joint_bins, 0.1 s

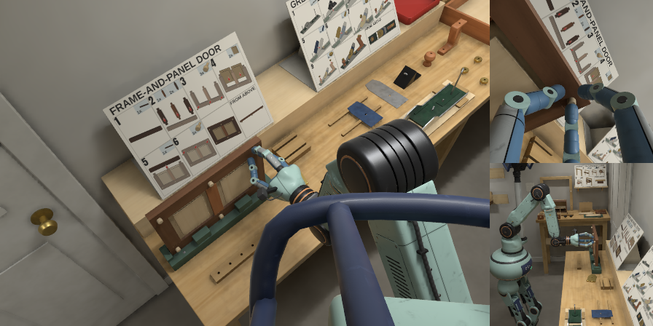R joints -6 35 134 -14 -82 62, 573 124 1096, 94 34 -1, 30 -82 49, 20, tips 0 -18 147, 16 9 147, -16 9 146. Torso joints 322. Base. Camera 26 263 1890, 56 -11 -82, -32 -94 -10

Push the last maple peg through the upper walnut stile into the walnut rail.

128 128 128 128 128 128 36 128 128 128 128 128 128 128 128 128 128 128 128 128
